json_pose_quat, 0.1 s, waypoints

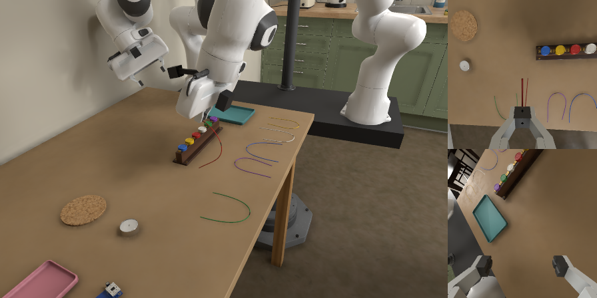R 422 -367 953, 13 62 -77, 62 -66 -42, 80. L 715 -36 986, 6 -34 -94, -99 9 -9, 0. Camera 1285 251 1292, -78 -32 -53, -37 93 -2
{"right": {"position": [0.422, -0.367, 0.953], "rotation": [0.293, -0.894, -0.294, -0.168], "gripper": 0.080}, "left": {"position": [0.715, -0.036, 0.986], "rotation": [0.092, 0.659, -0.732, 0.147], "gripper": 0.000}}

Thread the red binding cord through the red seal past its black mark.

{"right": {"position": [0.422, -0.366, 0.954]}, "left": {"position": [0.702, -0.038, 0.957], "gripper": 0.002}}
